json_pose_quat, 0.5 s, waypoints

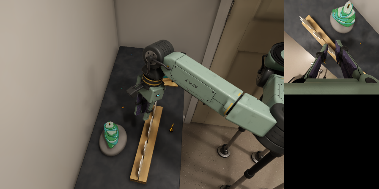R 693 196 168, 14 22 -97, 69 -72 -6, 22. Camera 634 617 840, 9 -60 -80, -99 -15 0
{"arm": {"position": [0.693, 0.196, 0.168], "rotation": [0.075, -0.922, -0.365, -0.105], "gripper": 0.022}}

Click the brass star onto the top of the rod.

{"arm": {"position": [0.576, 0.150, 0.076], "rotation": [0.165, -0.767, -0.579, -0.222]}}
